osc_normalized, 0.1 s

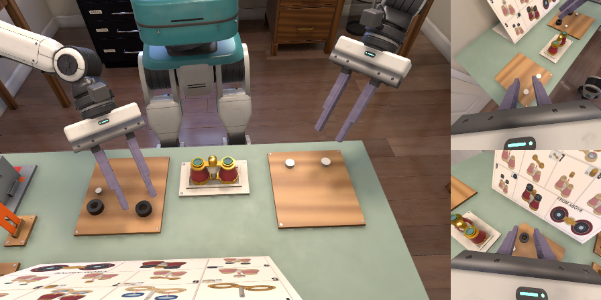R 565 -123 63, 62 26 -74, 39 -92 0, 43. L 496 265 117, 41 -46 -79, -74 -67 0, 34. Base. Camera 890 24 559, -64 5 -76, 11 99 -3

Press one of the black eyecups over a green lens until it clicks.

[0.000, 0.000, 0.000, 0.000, 0.000, 0.000, 0.33, 0.000, 0.000, 0.000, 0.000, 0.000, 0.000, 0.46, 0.000, 0.000, 0.000]
